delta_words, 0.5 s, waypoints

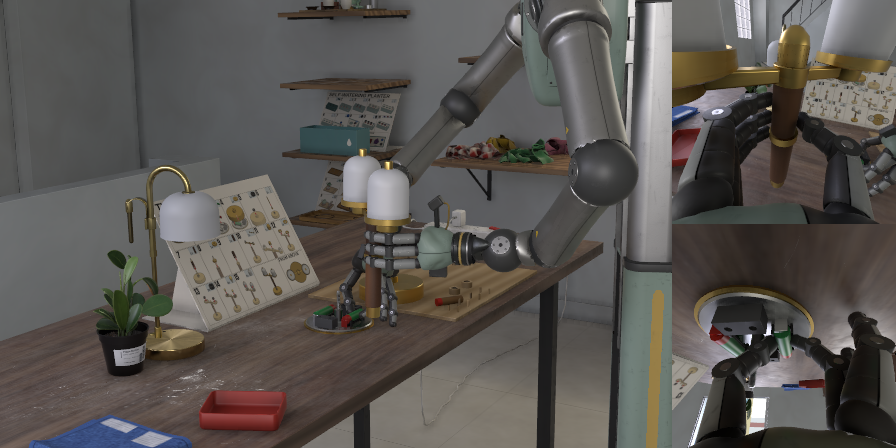R 34 622 2030, -32 86 -39, 82 5 -57, 12, tips 0 -16 145, 23 78 145, 0 14 146, -23 78 145. L 65 417 1765, -95 1 32, 32 -1 95, 22, tips 0 21 144, 23 -19 146, 0 -19 146, -23 -21 146. Base. Camera 653, 0 21 98, 100 2 0

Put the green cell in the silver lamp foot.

R left 2 down 4 near 3 tipaway 7 tipright 5 close 12t500513495i500500500m500484493r500499500 L right 1 up 2 tipaway 0 close 15t500471486i500518493m500517494r500518494 B500500500
